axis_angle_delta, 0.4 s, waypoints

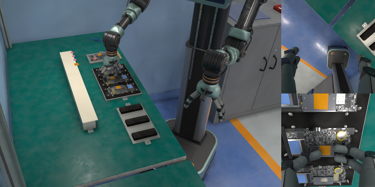R 298 -371 15, 2 -1 -100, 80 -60 2, 24, tips 0 -21 130, 12 20 130, -12 20 131. L 514 215 202, 0 0 -100, 0 -100 0, 126, tips 0 75 145, 12 -74 147, -12 -74 147. Base. Camera 1459 432 1004, -70 -37 -61, -49 87 4

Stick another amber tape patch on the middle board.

right position: -0.2 0.4 0.0; rotation: 0.17 0.23 -0.96 4.7; gripper: 2.6; thumb: 0.0 -0.1 0.0; index: 0.0 0.1 0.0; middle: 0.0 0.1 0.0
left position: 0.0 0.1 0.0
base: 0.0 0.0 0.0
